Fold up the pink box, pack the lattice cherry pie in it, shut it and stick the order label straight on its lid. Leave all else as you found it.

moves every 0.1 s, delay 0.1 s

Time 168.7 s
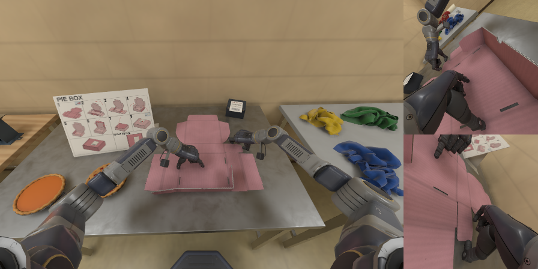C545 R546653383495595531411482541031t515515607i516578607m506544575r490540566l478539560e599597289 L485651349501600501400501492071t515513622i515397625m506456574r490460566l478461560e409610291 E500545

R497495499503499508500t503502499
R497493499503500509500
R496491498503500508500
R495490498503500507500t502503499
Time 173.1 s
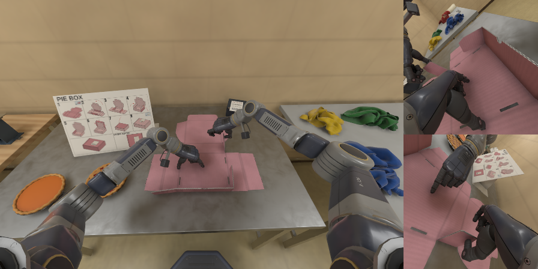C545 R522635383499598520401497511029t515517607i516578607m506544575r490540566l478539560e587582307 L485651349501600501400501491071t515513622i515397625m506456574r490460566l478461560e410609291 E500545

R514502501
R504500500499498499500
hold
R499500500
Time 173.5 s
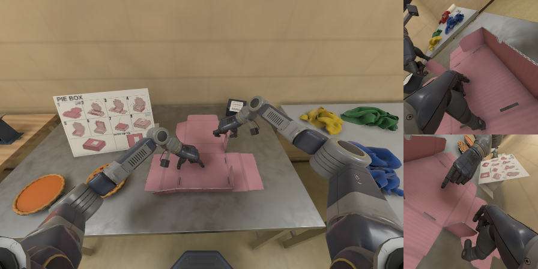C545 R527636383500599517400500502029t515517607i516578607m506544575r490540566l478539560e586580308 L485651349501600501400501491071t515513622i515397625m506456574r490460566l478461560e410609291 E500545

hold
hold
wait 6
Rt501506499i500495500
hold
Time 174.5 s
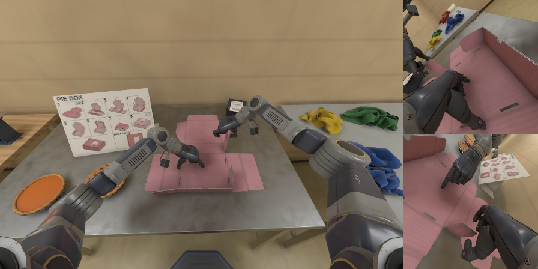C545 R527636383500599517400500502029t515517607i516578607m506544575r490540566l478539560e586580308 L485651349501600501400501491071t515513622i515397625m506456574r490460566l478461560e410609291 E500545

Ri500495500
Ri501495500
Ri501495500
Rt500499500i500495500
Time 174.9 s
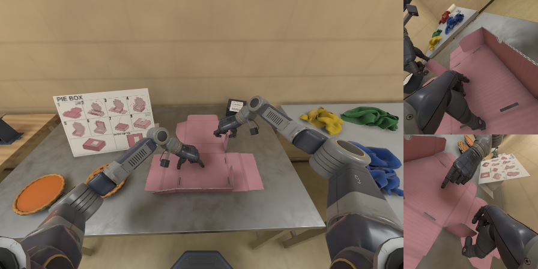C545 R527636383500599517400500502020t516523606i517571607m506544575r490540566l478539560e586580308 L485651349501600501400501491071t515513622i515397625m506456574r490460566l478461560e410609291 E500545

Rt500496500i500495500
Ri501495500
Ri501495500
Ri501495500
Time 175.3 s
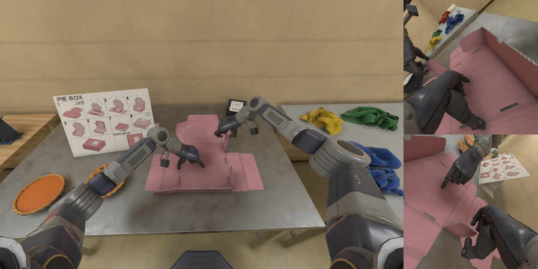C545 R527636383500599517400500502020t517519606i518564608m506544575r490540566l478539560e586580308 L485651349501600501400501491071t515513622i515397625m506456574r490460566l478461560e410609291 E500545

Ri500495500
Rt500499500i500495500 Li502511503
Ri500495500
Ri501495500
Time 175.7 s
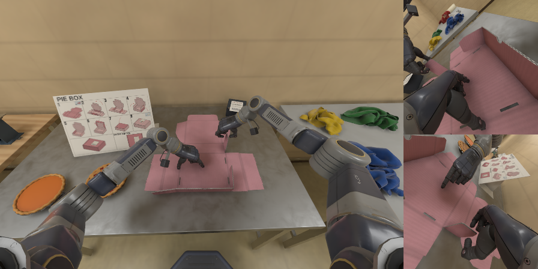C545 R527636383500599517400500502018t517518606i518559608m506544575r490540566l478539560e586580308 L485651349501600501400501491071t515513622i515398625m506456574r490460566l478461560e410609291 E500545

Ri501495500 Li502511502
Ri501495500
Rt500502500i500499499 Li502510502
Rt500509499i501494496m500500498r500500498l501501498 Li502511503
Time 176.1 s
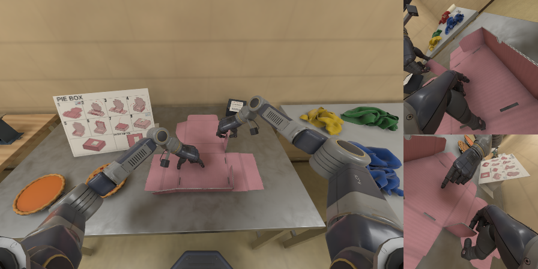C545 R527636383500599517400500502015t517519606i519553608m506544575r490540566l478539560e586580308 L485651349501600501400501491071t515513622i515397624m506456574r490460566l478461560e410609291 E500545

Rt500504500i500498500m500500499r500500501l501500500
Rt501505500m500500501r500500501
Rt501504501m500500501r500500501
hold
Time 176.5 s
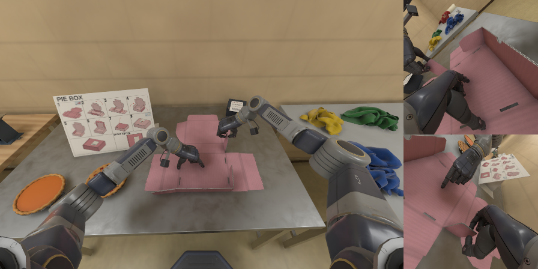C545 R527636383500599517400500502006t517526606i519551608m506543574r490540566l479539560e586580308 L485651349501600501400501491071t515513622i515397625m506456574r490460566l478461560e410609291 E500545

Rt500505500
Rt500505500
Rt500505500
Rt500505500
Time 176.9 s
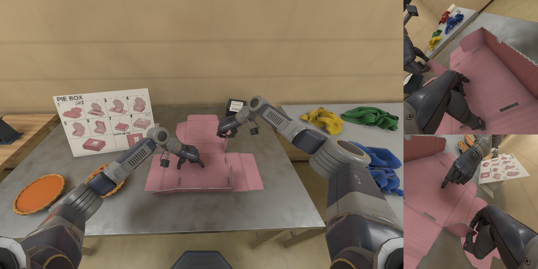C545 R527636383500599517400500502001t517531607i519551608m506543574r490540566l479539560e586580308 L485651349501600501400501491071t515513622i515397625m506456574r490460566l478461560e410609291 E500545

Rt500505499
Rt500501499i500499500
R500498495501500500500t501508496i501493496m500500498r500500498l500500499
R500495486502500500500t502515491i503487490m500500497r500500497l500500497
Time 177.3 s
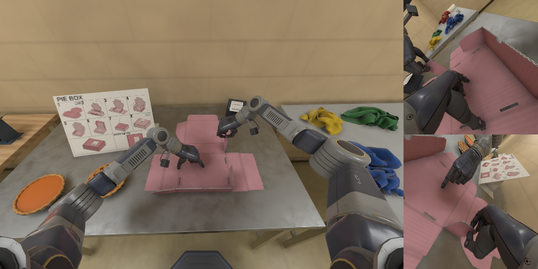C545 R527636383500598517400500502000t517534607i519550608m506544574r490540566l479539560e586580308 L485651349501600501400501491071t515513622i515397625m506456574r490460566l478461560e410609291 E500545

R500494479502500500500t503519488i504484487m500500497r500500497
R500495476502500500500m500500497r500500497l501500497e521500485
R500498474502500500500t502519488i504483486m500500497r500500497l501501497e520500485
R500501474502500500500m500500497r500500497e519502484
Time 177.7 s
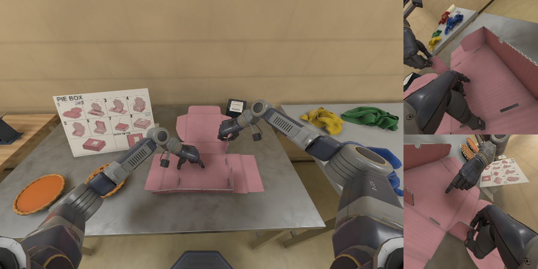C545 R527633373500598522400500502000t518536606i519550608m507544570r490540562l479539556e596580301 L485651348501600500400501492071t514512622i517397625m506456574r490460566l478461560e410610291 E500545

R499505474502500500500m500500497r500500497l500500498e516504485
R499508475501500500500m500500497r500500497l500500498 L498511499i499511502
R500512476501500500500
R501516477501499499500m500500497r500501498l500501498
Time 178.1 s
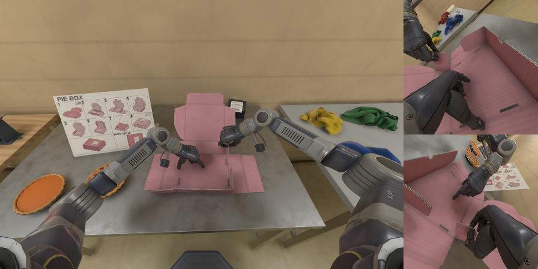C545 R527634365500597525400499503000t517536606i519550608m507544567r490540559l479540553e601581296 L485651349501600501400501492071t514512622i517397625m506456574r490460566l478461560e410609292 E500545

R501520479501499499500 Li499512503
R501522482501500500500 Lt501495501
R501524485502500500500t503519489i504483487m500501498r499501499l500501499e506510487
R501526488502500499500
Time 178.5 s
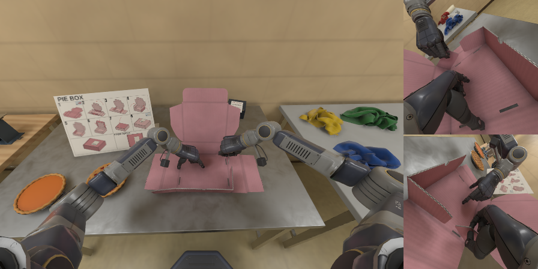C545 R527641355500596529400499502000t517536606i520550607m507544564r490541557l479541551e607586289 L485651349501600501400501493070t513512622i516397625m506456574r490460566l478461560e410609292 E500545

R501524493 Lt502496501i499511502
R501519499500500500500r500502499
R502513503 Lt503496501
hold
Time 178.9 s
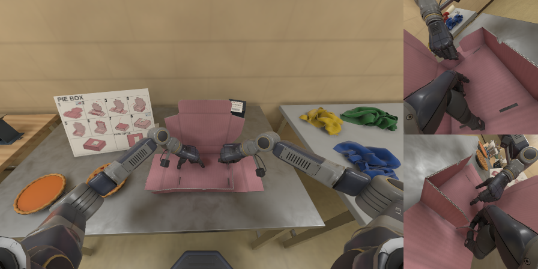C545 R527646352500595531400499502000t518536605i520550607m507545563r490542556l478541551e607589286 L485651349501600501400501493071t514512622i515397624m506456574r490460566l478461560e410610292 E500545

R502511503
Li501511503
Lt504496501
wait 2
Lt504496501
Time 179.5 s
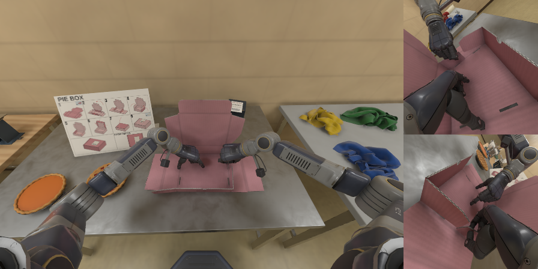C545 R527646353500595531400499502000t518536605i520550606m507545563r490543556l478541551e607589286 L485651349501600501400501493070t514512622i515397625m506456574r490460566l478461560e410609293 E500545

hold
hold
Lt504496501
Lt505496501
Li501511502
hold
hold
hold
hold
Lt505496501
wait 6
Lt506496501
Lt505496501
hold
hold
hold
Lt504496501
L498505499
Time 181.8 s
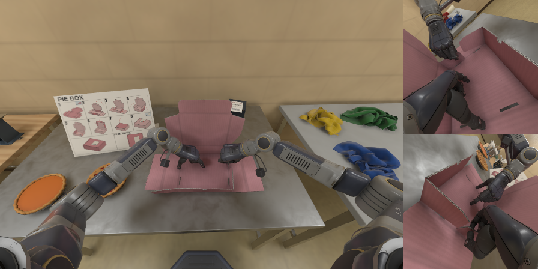C545 R527646353500595531400499502000t518536605i520550606m507545563r490543556l478541551e607589286 L485651350501600501400501493070t515512622i515397624m506456574r490460566l478461560e410609293 E500545

L497486498499498501500
L497469498499496500500t503497500
L497464498500490500500t498502500i500495499
L497470497500485500500t497503500i500488498e489493498
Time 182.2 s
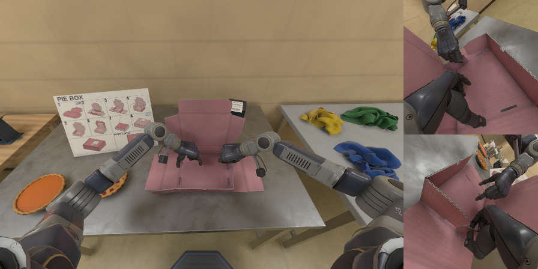C545 R527646352500595530400499502000t518535605i520550606m507545563r490543556l478541551e608589285 L485642348500600500401501488061t519508623i516408627m506457574r490460566l478461560e409608293 E500545

L496474496500483500500i499488497
L494477493499483500500t499501500
L488481484499484501500
L482487474498485502500i500499500
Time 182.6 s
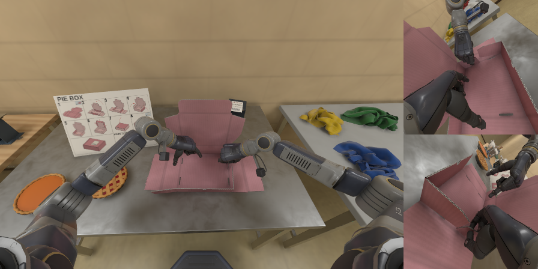C545 R527646352500595530400499502000t518535605i520550606m507545563r490543556l478541551e607589286 L482630345500600500407500463071t516512623i515395624m506456574r490460566l478461560e404606291 E500545

L477493466498487503500
L475498461497488504500e483508468
L474499460497488504500e484508465
L474499460497488503500e487509463
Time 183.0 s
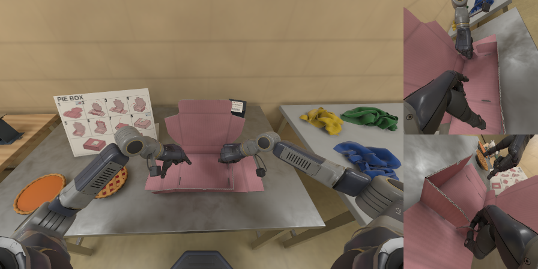C545 R527646352500595530400499502000t518535605i520550606m507545563r490543556l478541551e608589286 L471628329496600497417495445072t516512623i515394624m506457574r490460566l478461560e397609279 E500545

L474499459496488503500
L473499460496488504500
L473499460496488504500
L473500460496489504500
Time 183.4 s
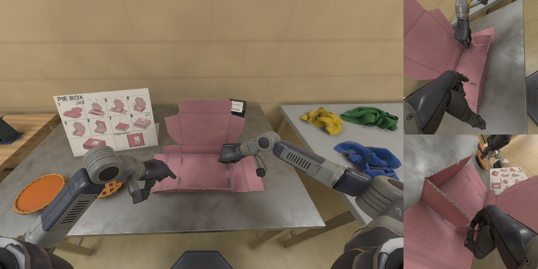C545 R527646352500595530400499502000t518535605i520550606m507545563r490543556l478541551e608589286 L458626309493599491431489428072t516512623i515394624m506457574r490460566l478461560e392614256 E500545

L474503461496488504500e500504448
L478511466497489503500e505502443
L489528480498495502500e507498446
L497537497e495486465
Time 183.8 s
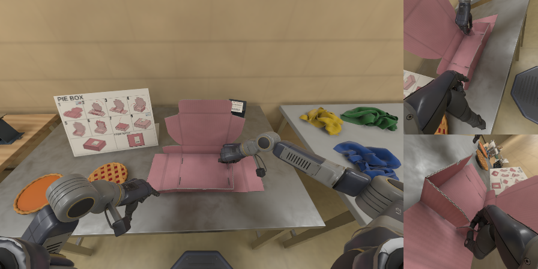C545 R527646353500595531400499502000t518535605i520550606m507545563r490543556l478541551e608589286 L449632295490599487443484420072t516512623i515394624m506457574r490460566l478461560e394615232 E500545

L494525515e481479497
L489509528e482487521
L493501535e491498533
L500500536
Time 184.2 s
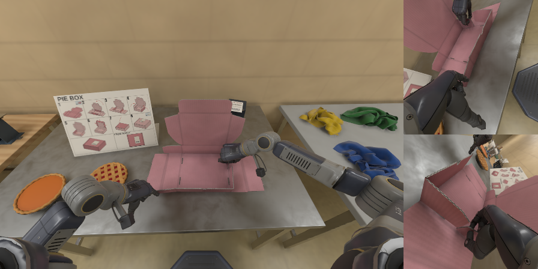C545 R527646352500595531400499502000t518535605i520550606m507545563r490543556l478541551e608589286 L446638303490599486442483420072t516512623i515394624m506457574r490460566l478461560e389610233 E500545

L508500534
L515500531
L521501528
L526501523500499500500
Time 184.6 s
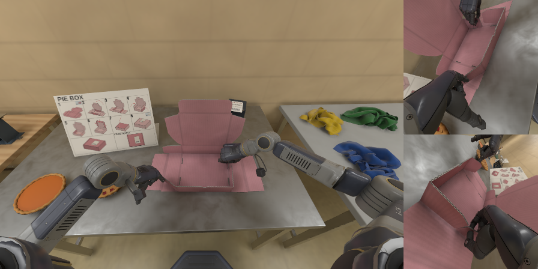C545 R527646352500595531400499502000t518535605i520550606m507545563r490543556l478541551e608589286 L452638318490598486442483420071t516512623i515395624m506457574r490460566l478461560e390611255 E500545

L530500516500498500500
L533500510501497500500i500498499
L534500502501494500500
L534500495500490500500e518505524
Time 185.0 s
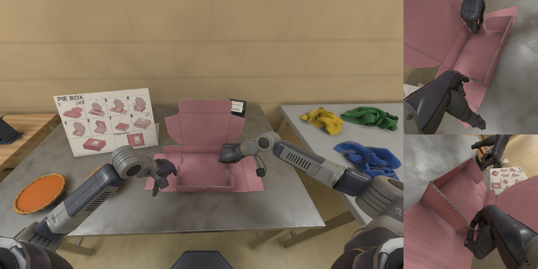C545 R527646352500595531400499502000t518535605i520550606m507545563r490543556l478541551e608589286 L464638323490598485446483418071t516512623i515396624m506457574r490460566l478461560e394613267 E500545

L533500489500489500500i501496499e519506521
L531501485501489500500i501495498e522509518
L528501481500488500500i501495498e523511514
L525500477500488500500e524510512
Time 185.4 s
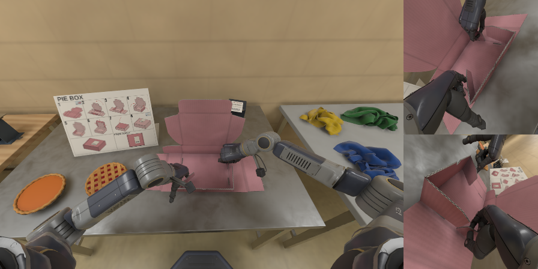C545 R527646352500595531400499502000t518535605i520550606m507545563r490543556l478541551e608589286 L478638317493599484460483410071t516512623i515396624m506457574r490460566l478461560e403616277 E500545

L521500473500488500500
L516501473500489500500i500495498
L508500484500494500500
L502500496
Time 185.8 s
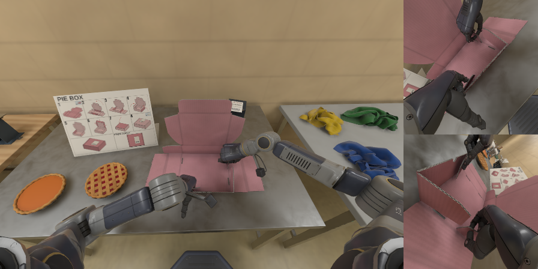C545 R527646352500595531400499502000t518535605i520550606m507545563r490543556l478541551e607589286 L486638306496599484476483404072t516512623i515394624m506457574r490460566l478461560e413620280 E500545

L500501500499500500500
L500501501
hold
L500500504500501500500i500498499
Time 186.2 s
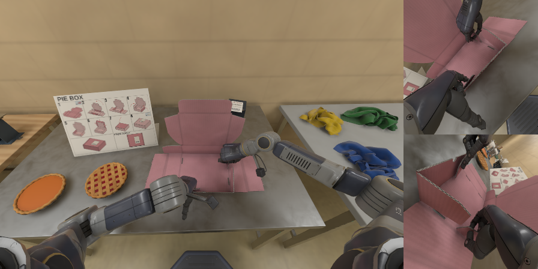C545 R527646352500595531400499502000t518535605i520550606m507545563r490543556l478541551e607589286 L486638306496599483477483404072t516512623i515393623m506457574r490460566l478461560e414621280 E500545

L498501518502503500500
L496502532503504499500i500498499
L495502537503505499500i500499500e488490504
L494501538504505499500i500499500e490491503
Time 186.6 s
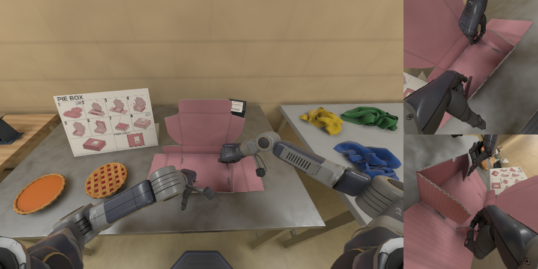C545 R527646352500595531400499502000t518535605i520550606m507545563r490543556l478541551e607589286 L485639315496599486472486405071t516512623i515395624m506457574r490460566l478461560e412619281 E500545

L494501538504505498500e494497500
L495501533503505498500e496498501
L497500520e498498501
Le499499499
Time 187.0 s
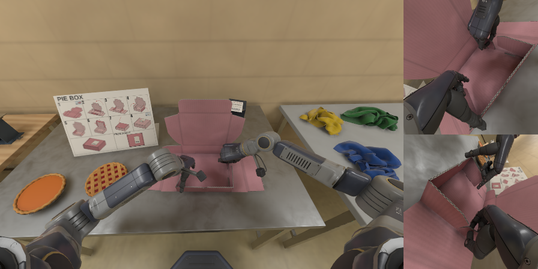C545 R527646352500595531400499502000t518535605i520550606m507545563r490543556l478541551e607589286 L483639330497600491465491407073t516513623i515395624m506457574r490460566l478461560e409617282 E500545

L500501501501500500500t498498501
L500501500
hold
hold
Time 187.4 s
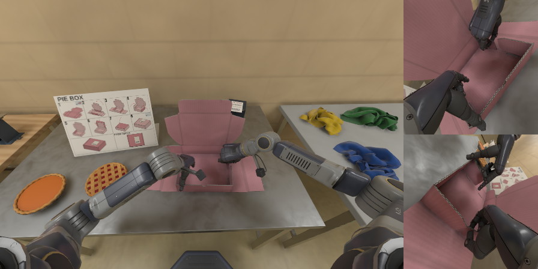C545 R527646352500595531400499502000t518535605i520550606m507545563r490543556l478541551e607589286 L483639331497600492465491407072t515513623i515395624m506457574r490460566l478461560e409617282 E500545

hold
L498498501500501500500t499498501
L486485503499504501500
L473472505497507501500
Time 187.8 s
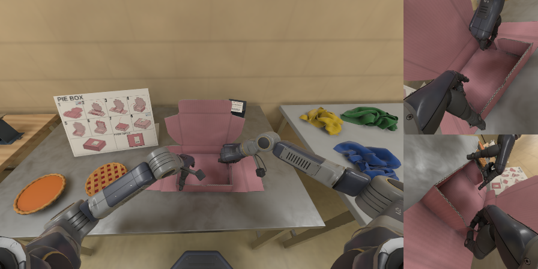C545 R527646352500595531400499502000t518535605i520550606m507545563r490543556l478541551e607589286 L482638331497600492464491407071t515512623i515395624m506457574r490460566l478461560e408616282 E500545

L466468507497510501500
L463470510497511501500t501501500
L461481516498513501500
L460494522499515501500e480487490
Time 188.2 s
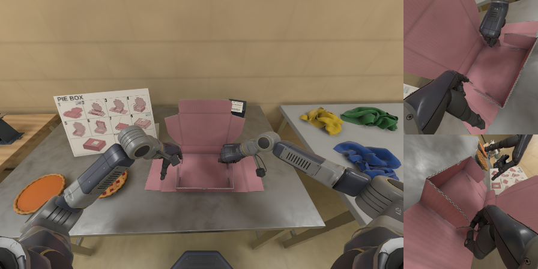C545 R527646352500595531400499502000t518535605i520550606m507545563r490543556l478541551e607589286 L464624336493599489448487416071t515512623i515395624m506457574r490460566l478461560e398608282 E500545

L459500526499515500500e482489490
L458502527500515500500e487490493
L459503528500515500500
L463503530500516500500
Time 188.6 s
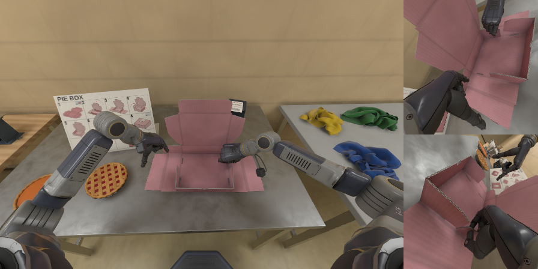C545 R527646352500595531400499502000t518535605i520550606m507545563r490543556l478541551e608589286 L446625347490599490430486430071t515512623i515395624m506457574r490460566l478461560e392603279 E500545

L475504537501515500500
L488506544501514500500
L497509547500515501500
L504514544500514501500
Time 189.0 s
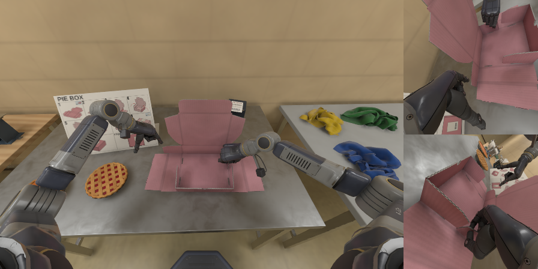C545 R527646352500595531400499502000t518535605i520550606m507545563r490543556l478541551e608589286 L438627363489599492417487446071t515512623i515395624m506457574r490460566l478461560e393598286 E500545

L512526530501508501500e518494522
L517534512
L508524490
L496509474
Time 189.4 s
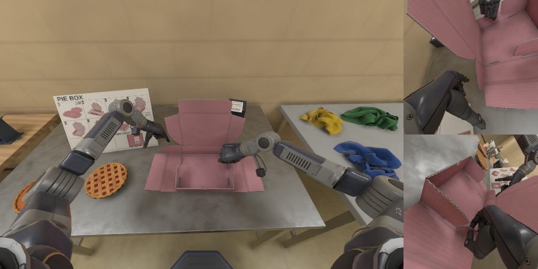C545 R527646352500595530400499502000t518535605i520550606m507545563r490543556l478541551e607589285 L443638371487599493412486455071t515512623i515395624m506457574r490460566l478461560e400597294 E500545

L494502467
L500501466
L509500467500500501500e491512477
L515500469501501502500
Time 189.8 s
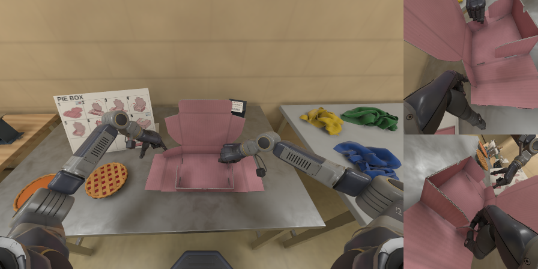C545 R527646352500595531400499502000t518535605i520550606m507545563r490543556l478541551e608589285 L443638357487599495412486454071t515512623i515395624m506457574r490460566l478461560e395604283 E500545

L521499473504502505500
L526499477506502508500
L531499482507502509500
L534498488507502509500
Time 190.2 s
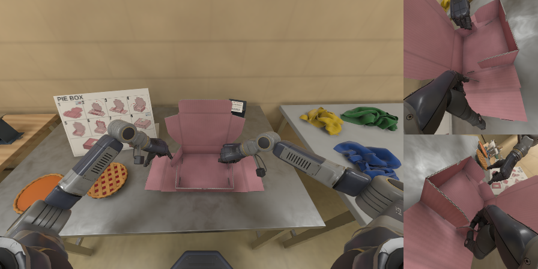C545 R527646352500595531400499502000t518535605i520550606m507545563r490543556l478541551e608589286 L453638347476597504413481455071t515512623i515395624m506457574r490460566l478461560e396607280 E500545

L536498495507503509500
L536499500507503509500i502496499e513492525
L536499507507503508500e516490529
L533499514506503506500i502494498e520490529
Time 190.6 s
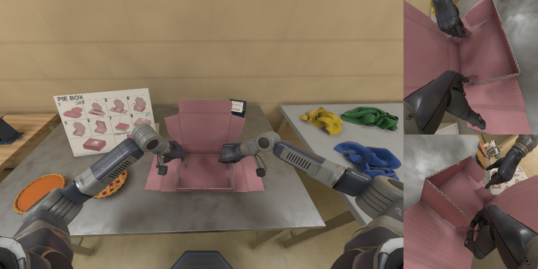C545 R527646352500595531400499502000t518535605i520550606m507545563r490543556l478541551e608589286 L466637346465593514414475455071t515512623i515396624m506457574r490460566l478461560e400606286 E500545

L527500520503502503500
L521500523
L512500515500500500500
L504499506i499498499
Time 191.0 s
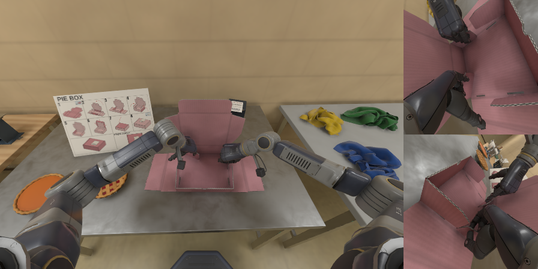C545 R527646352500595530400499502000t518535605i520550606m507545563r490543556l478541551e607589286 L477636355461590518415472456072t515512623i517393623m506457574r490460566l478461560e409601299 E500545

hold
Li499499499
L500501500i499499499
hold
